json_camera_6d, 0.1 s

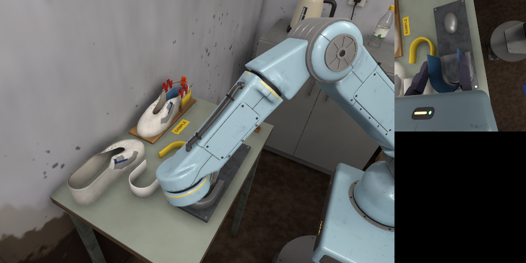R 43 90 674, 35 3 94, 87 36 -34, 57. Camera 638, 5 -74 -67
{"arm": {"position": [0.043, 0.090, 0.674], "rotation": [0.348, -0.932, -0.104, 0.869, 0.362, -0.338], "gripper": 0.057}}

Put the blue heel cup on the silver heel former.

{"arm": {"position": [0.041, 0.101, 0.683], "rotation": [0.349, -0.931, -0.104, 0.868, 0.363, -0.338], "gripper": 0.055}}
